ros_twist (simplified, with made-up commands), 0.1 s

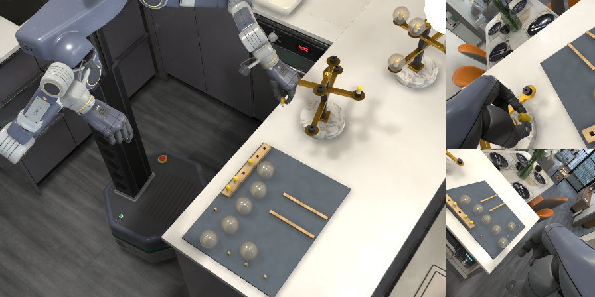R 343 -373 411, 0 0 -100, 99 15 0, 24, tips 15 20 125, 15 74 126, 6 44 75, -10 40 66, -21 40 59. L 626 84 229, 0 0 -100, -100 6 0, 4, tips 15 -33 124, 16 -59 125, 7 -45 63, -10 -42 56, -22 -42 51. Base. Camera 1131 -1017 1614, -34 49 -80, 87 48 -8

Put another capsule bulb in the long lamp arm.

right_twist: {linear: {x: 0.000, y: 0.000, z: 0.000}, angular: {x: 0.00, y: 0.00, z: 0.00}}
right_gripper: {position: 0.024}
right_thumb: {thumb_x: 0.000, thumb_y: 0.000, thumb_z: 0.000}
right_index: {index_x: 0.000, index_y: 0.000, index_z: 0.000}
right_middle: {middle_x: 0.000, middle_y: 0.000, middle_z: 0.000}
right_ring: {ring_x: 0.000, ring_y: 0.000, ring_z: 0.000}
right_little: {little_x: 0.000, little_y: 0.000, little_z: 0.000}
left_twist: {linear: {x: 0.063, y: 0.202, z: 0.138}, angular: {x: 0.00, y: 0.00, z: 0.00}}
left_gripper: {position: 0.000}
left_thumb: {thumb_x: 0.000, thumb_y: 0.000, thumb_z: 0.000}
left_index: {index_x: 0.000, index_y: 0.000, index_z: 0.000}
left_middle: {middle_x: 0.000, middle_y: 0.000, middle_z: 0.000}
left_ring: {ring_x: 0.000, ring_y: 0.000, ring_z: 0.000}
left_little: {little_x: 0.000, little_y: 0.000, little_z: 0.000}
cmd_vel: {linear: {x: 0.000, y: 0.000}, angular: {z: 0.00}}
